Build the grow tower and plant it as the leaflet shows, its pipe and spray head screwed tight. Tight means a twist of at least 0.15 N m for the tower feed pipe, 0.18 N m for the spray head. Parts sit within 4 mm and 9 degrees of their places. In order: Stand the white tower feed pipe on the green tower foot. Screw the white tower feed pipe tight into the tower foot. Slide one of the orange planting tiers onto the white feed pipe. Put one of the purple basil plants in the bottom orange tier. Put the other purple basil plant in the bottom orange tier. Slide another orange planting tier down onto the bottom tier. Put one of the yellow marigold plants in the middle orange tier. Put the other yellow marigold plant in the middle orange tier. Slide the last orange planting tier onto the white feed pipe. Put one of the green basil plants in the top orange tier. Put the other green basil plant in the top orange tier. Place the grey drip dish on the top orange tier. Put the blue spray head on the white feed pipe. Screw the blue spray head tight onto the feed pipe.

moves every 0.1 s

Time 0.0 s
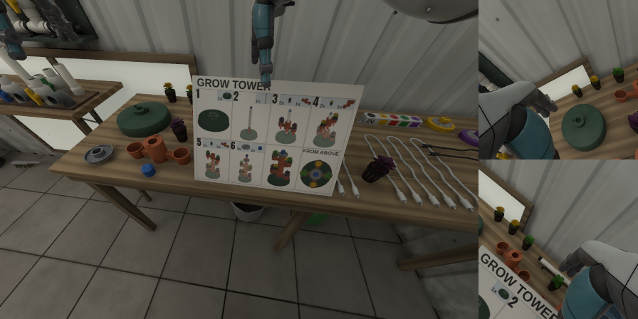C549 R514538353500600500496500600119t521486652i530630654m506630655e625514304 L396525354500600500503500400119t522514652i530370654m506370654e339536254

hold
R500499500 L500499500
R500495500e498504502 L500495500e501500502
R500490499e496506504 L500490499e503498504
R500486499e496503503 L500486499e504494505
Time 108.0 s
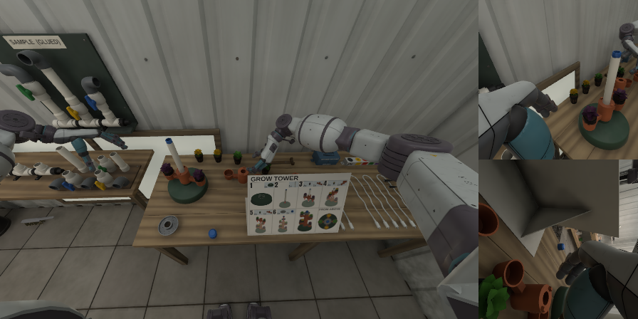C549 R520666385435575514477499403080t521507653i530608655m506608654e615582318 L361629363537591480452500412119t522514652i530370654m506370654e336580242

R507508503
hold
R499500500
hold
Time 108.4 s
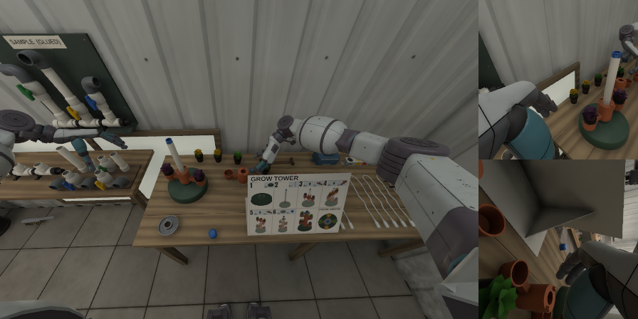C549 R522667385435574515477499403080t521507653i530608655m506608654e615584318 L361628363537591480452500412119t522514652i530370654m506370654e337580242

hold
R498504498
R495510495
R490519489
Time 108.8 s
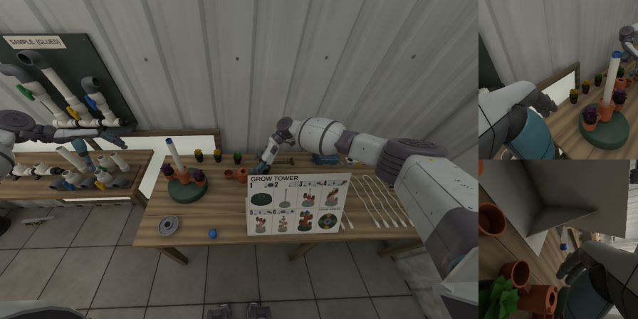C549 R520669384435575515477499403080t521507653i530608655m506608654e615585317 L361628363537591480452500412119t522514652i530370654m506370654e337580242

R485525485
R480527487e490513500
R478524494t500502500i500499500m500498500
R480520500501500499500t500506500i500496500m500495500
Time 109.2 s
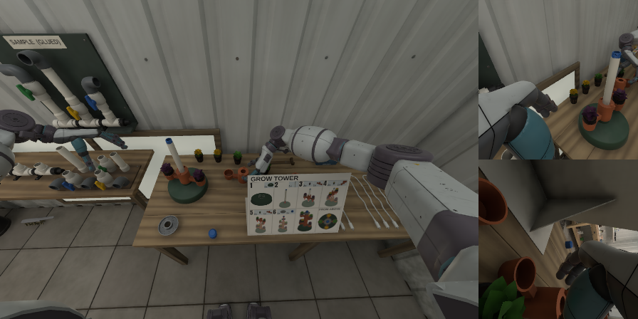C549 R513679380435575515477499403079t521508653i530608655m506607654e611590317 L361628363537591480452500412119t522514652i530370654m506370654e337580242

R484518501t500509500i500492500m500492500
R490512502t500511500i500490500m500490500
R495506501t500511500i500489500m500489500
Rt500510500i500489500m500490500
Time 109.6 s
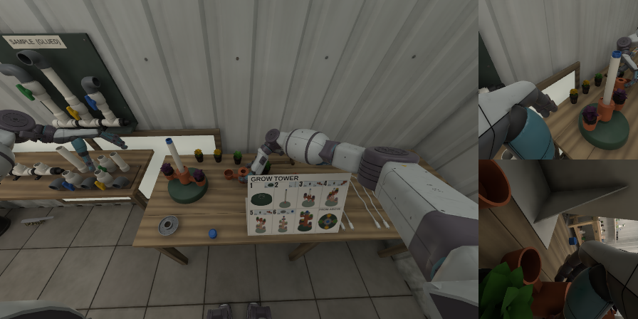C549 R509683381436575515477500403055t521520653i530596655m506595655e606593318 L361628363537591480452500412119t522514652i530370654m506370654e337580242

Rt500502500i500495500m500499500
Rt501503499m500499499
R500501500t501514498i500492499m500496499
Rt502524496i500486497m500493498
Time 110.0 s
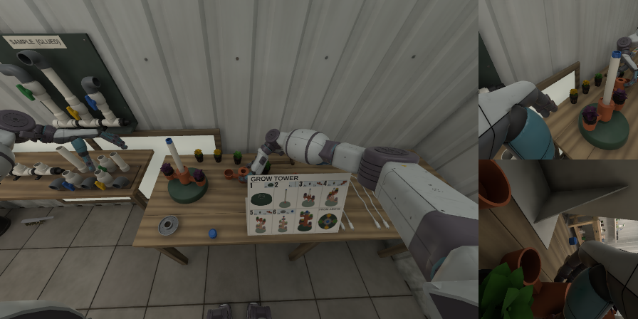C549 R509684381436575516477500403053t521521653i530594655m506594654e606593318 L361628363537591480452500412119t522514652i530370654m506370654e337580242

Rt502525495i500485496m500492498
Rt502527495i500482496m501489498
R500499500
R500493500
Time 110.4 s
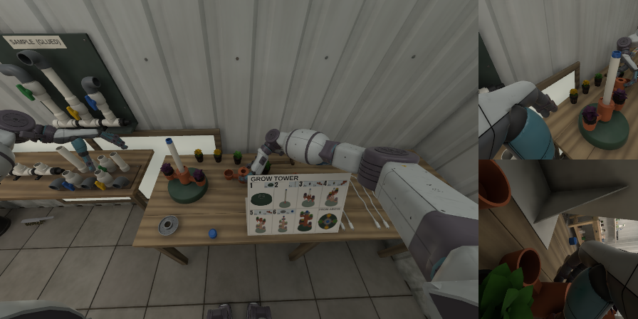C549 R509683381436575515477500403051t521521653i531592654m506593654e606593318 L361628363537591480452500412119t522514652i530370654m506370654e337580242

R500486500i499483497
R500476501e509486502
R500471500e510483502
R500474500e508486502
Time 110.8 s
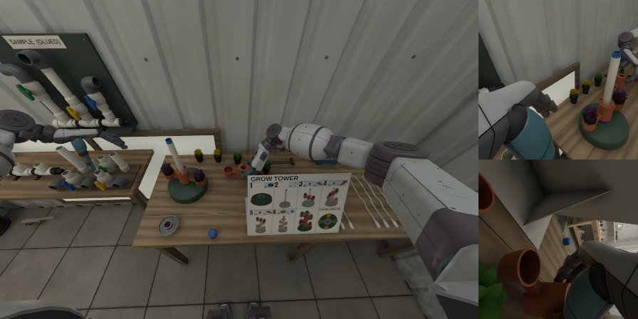C549 R509674381436575516477501403051t521521653i530592655m506593655e609589319 L361628363537591480452500412119t522514652i530370654m506370654e337580242

R500483499t503526495i499484497m500491498e505492501
R500493499
hold
R500499501
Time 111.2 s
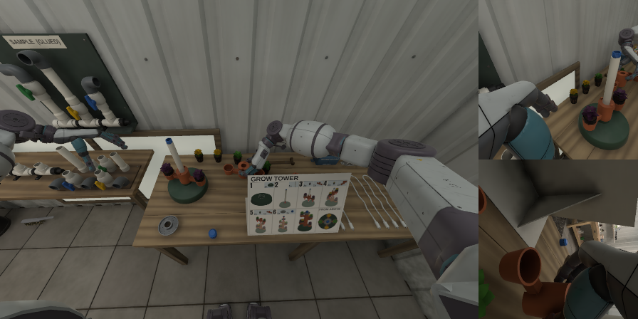C549 R509671381436575516477500403051t522521653i530593655m506593655e611587319 L361628363537591480452500412119t522514652i530370654m506370654e337580242

hold
hold
R496493499500501500500
R491484498500502500500t501525495
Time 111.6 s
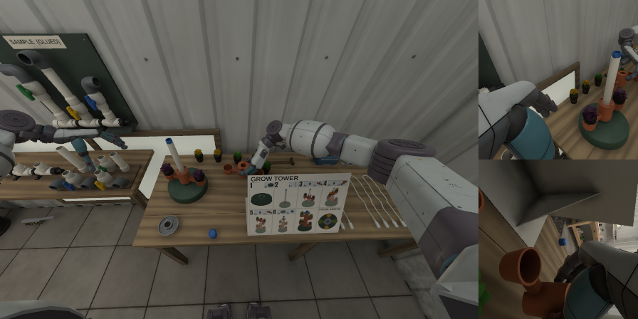C549 R508670380436575516476500403051t522521653i530593655m506593655e611587319 L361628363537591480452500412119t522514652i530370654m506370654e337580242

R483471496500508500500
R476461494500513500500e517483496
R473455493500518501500e521479495
R471453493500520501500e520477496
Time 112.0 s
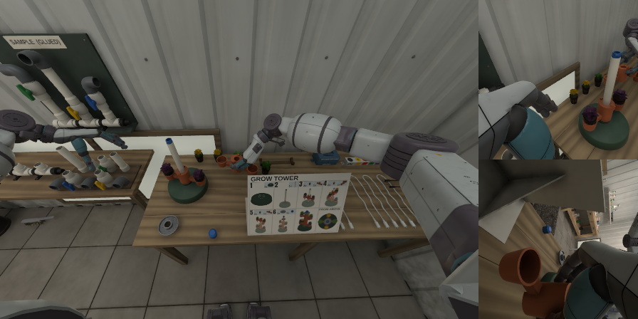C549 R499655379440575528458501409051t522521653i530593655m506593655e616580318 L361628364537591480452500412119t522514652i530370654m506370654e337581242

R472456492500521501500e518478497
R471456492500520501500e513475500
R470455493500521501500e508469503
R468455493500521501500e502463507
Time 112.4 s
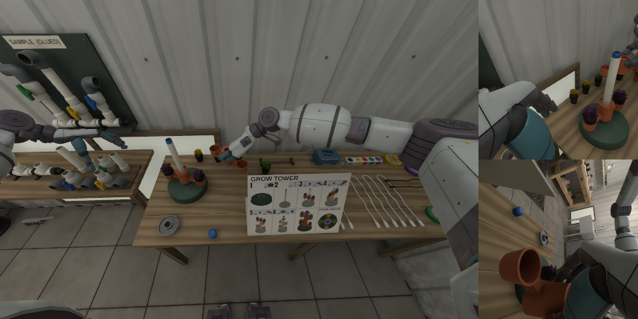C549 R487637377451575544434501425051t522521653i530593655m506593655e622570318 L361628363537591480452500412119t522514652i530370654m506370654e336580242

R467457492500521501500e496455512
R467459492500520501500e490446516
R471466494500517501500e485443516
R477472496500513501500e481444514
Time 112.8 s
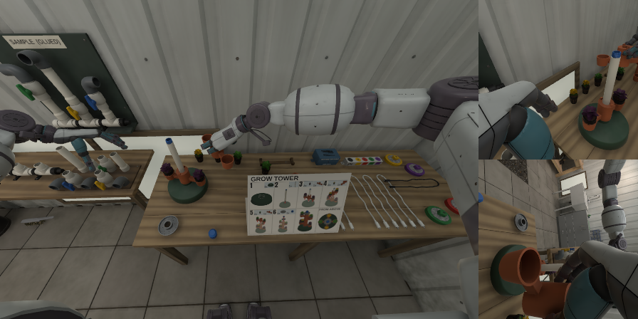C549 R476623375464575555417500445051t522521653i530593655m506593655e618549324 L361628363537591480452500412119t522514652i530370654m506370654e337581242

R482477497500511501500e480449511
R482478495500510500500e483464508
R481477494500511500500e488491506
R480475495500512500500e494517504
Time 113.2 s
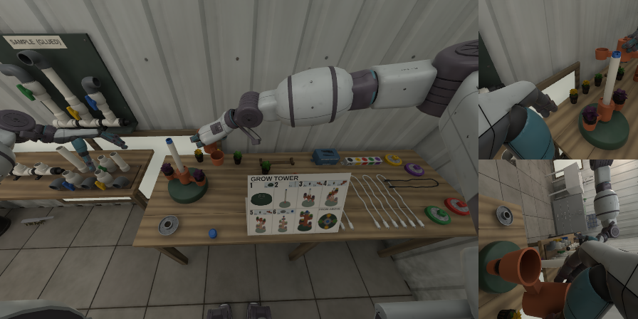C549 R469614374472575560409501458051t522521653i530593655m506593655e611535328 L361629364537591480452500412119t522514652i530370654m506370654e337581242

R479475496500513501500e493527506
R475469496500516501500
R469463495501519500500
R464459494501521500500
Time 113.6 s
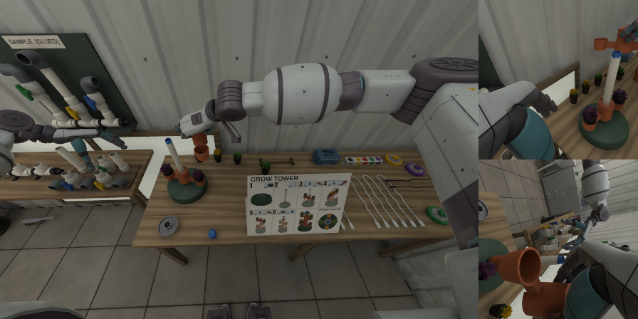C549 R459601372487575565402501479051t522521653i530592655m506593655e605543331 L361628363537591480452500412119t522514652i530370654m506370654e336580241

R461462493501521500500
R459471493501521501500
R456478493501520501500e437496518
R454488492501520500500e431496515
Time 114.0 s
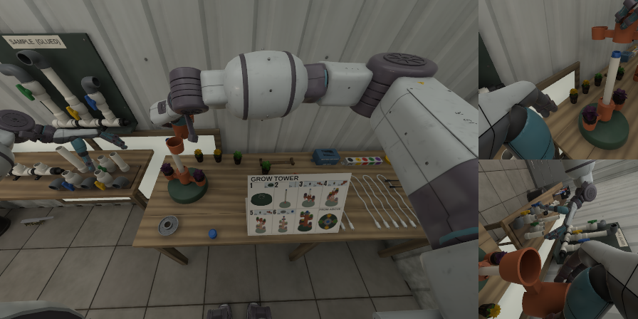C549 R443590370505575566400500508051t522521653i530592655m506593655e584543338 L361628363537591480452500412119t522514652i530370654m506370654e336580242

R452495492501518499500e428498512
R460502492500513500500e442502507
R472506494500507500500
R487503497
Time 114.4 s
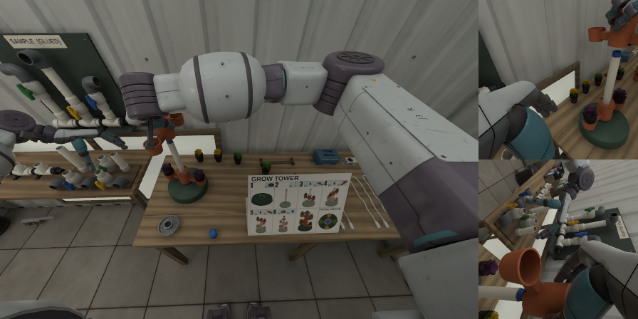C549 R430591367516575564403500524051t522521653i530593655m506593655e562543342 L361629363537590480452500412119t522514652i530370654m506370654e337581242

hold
R501500500
hold
hold
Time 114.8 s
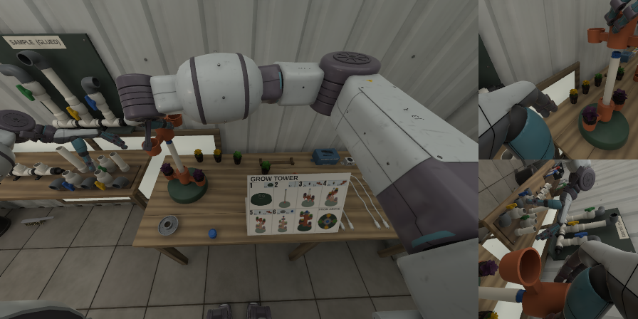C549 R429591367515575565403500523051t522521653i530592655m506593655e559544342 L361628363537591480452500412119t522514652i530370654m506370654e336580242

hold
hold
R500500499
hold
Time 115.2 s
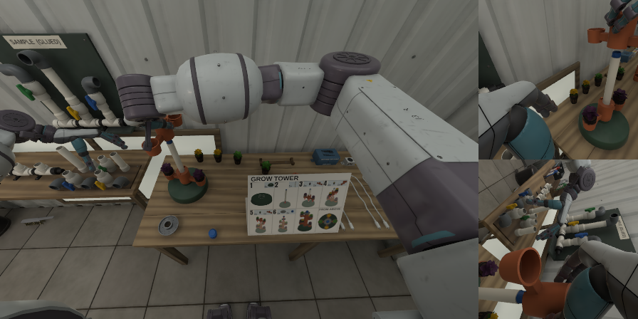C549 R429591367515575565403500523051t522521653i530592655m506593655e560544342 L361628363537591480452500412119t522514652i530370654m506370654e337580242

hold
Rt500525495i500485497
hold
hold
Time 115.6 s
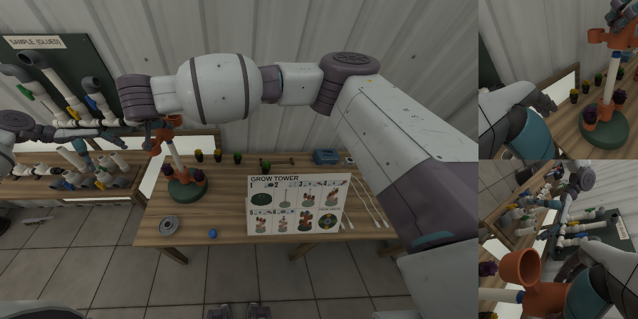C549 R429591367515575565403500523051t521521653i530592655m506593655e560544342 L361628363537591480452500412119t522514652i530370654m506370654e337580242

R500502500501501499500
R500505500
R500510500500502499500
R500513500
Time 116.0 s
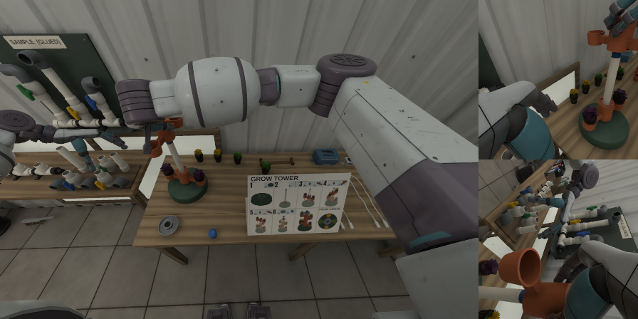C549 R429594367518574565403501525051t521521653i531592655m506593655e559545342 L361628363537591480452500412119t522514652i530370654m506370654e337580242

R500516500
R500518500501500500500
R500523500e499512500
R500529500e499515499
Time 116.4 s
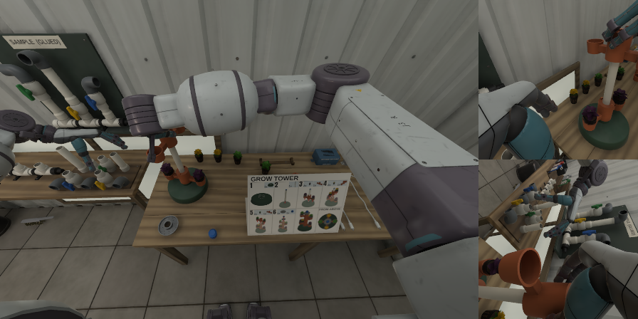C549 R429602367518574565403501525051t521521653i531592655m506593655e558549342 L361628363537591480452500412119t522514652i530370654m506370654e337580242

R500538500t502525495i499485497e499522499
R500545500e499527498
R500550500e499530497
R501549500e499530496
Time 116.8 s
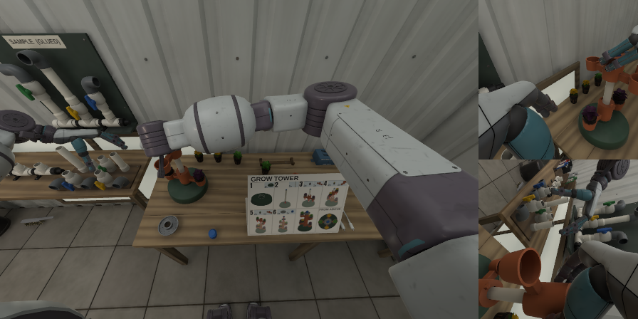C549 R429620367518574565403501526051t521521653i530593655m506593655e557559341 L361628363537591480452500412119t522514652i530370654m506370654e337580242

R501549499e499530495
R500550499e498531494
R500545500e498527494
R500538500e498523494
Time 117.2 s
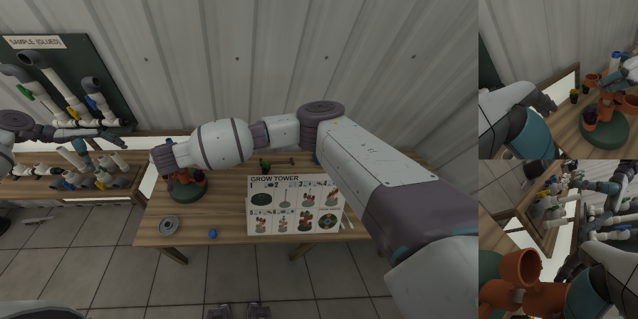C549 R429639367518574565403501526051t521521653i530593655m506593655e556571339 L361628363537591480452500412119t522514652i530370654m506370654e337580242

R500529499e499517496
R500519499
R500510500
R500506499
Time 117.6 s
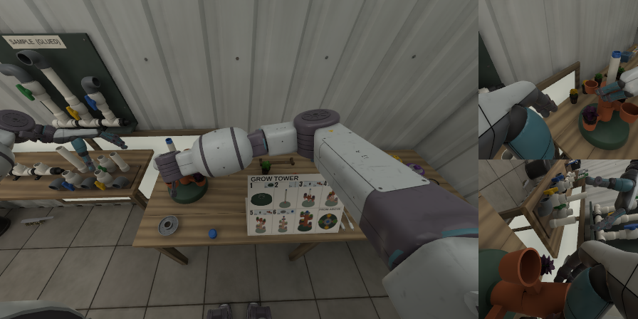C549 R429646367518574565403501525051t521521653i530593655m506593655e556576338 L361628363537591480452500412119t522514652i530370654m506370654e337580242

hold
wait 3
Rt502519497i500489498m500493498
R500500501t501506499i500496499m500498499
Rt500499500i500501500m500501500
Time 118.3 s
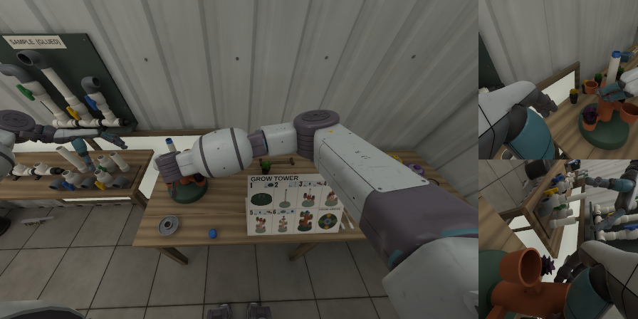C549 R429646367517574565403501525052t521521653i530593654m505593654e556577338 L361628363537591480452500412119t522514652i530370654m506370654e337580242

hold
Ri500501500m500501500
R500499499t501500500i500501500m500501500
R499496494499500500500t500498500i500503500m500503500
R497491487t500494500i500507500m500506500
